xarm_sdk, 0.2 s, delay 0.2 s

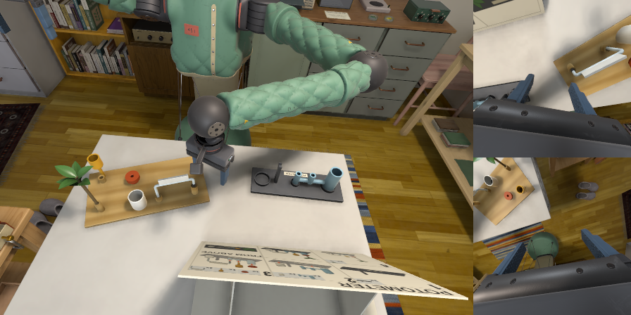R 656 -312 401, 0 0 -100, 0 -100 0, 110. L 813 165 140, -1 0 -100, -36 -93 0, 70. Camera 1210 258 713, -63 -4 -77, -14 99 6
right.set_servo_cartesian([655.9, -311.9, 401.1, -179.9, 0.0, 0.0])
right.set_gripper_position(850)
left.set_servo_cartesian([812.5, 164.8, 140.4, 179.9, 0.5, -21.0])
left.set_gripper_position(538)

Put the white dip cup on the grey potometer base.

right.set_servo_cartesian([657.0, -312.7, 400.3, -180.0, -0.1, 0.0])
left.set_servo_cartesian([842.4, 65.6, 137.0, 180.0, 0.2, -38.4])
